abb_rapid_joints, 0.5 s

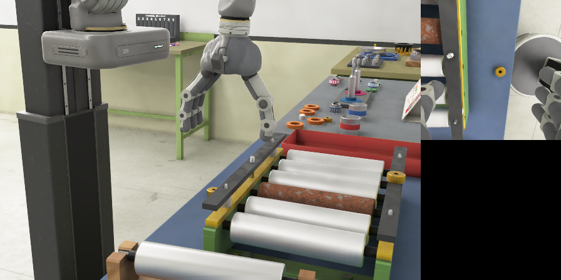R joints 0 28 -16 119 -1 43 136, 497 -111 988, -5 -1 -100, -98 -18 5, 133, tips 0 -80 176, 30 76 178, 0 76 178, -30 76 178. Torso joints 859. Base. Camera 995 -951 1248, -52 81 -29, 84 54 1
MoveAbsJ [0.1,28.4,-15.5,118.7,-0.9,43.1,135.8], vmax, fine, tool0;
g_MoveTo 132.7;
Set_thumb [0.0,-80.2,176.3];
Set_index [30.3,76.3,178.4];
Set_middle [0.0,75.8,178.4];
Set_ring [-30.3,76.3,178.3];
Set_torso [858.8];
Set_base [0.0,0.0,0.0];

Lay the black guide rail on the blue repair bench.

MoveAbsJ [1.9,35.2,-15.5,107.3,-1.4,48.9,133.0], vmax, fine, tool0;
g_MoveTo 99.9;
Set_thumb [0.0,-66.2,176.5];
Set_index [30.3,54.8,178.3];
Set_middle [0.0,54.5,178.4];
Set_ring [-30.3,54.8,178.3];
Set_base [0.1,0.0,0.0];
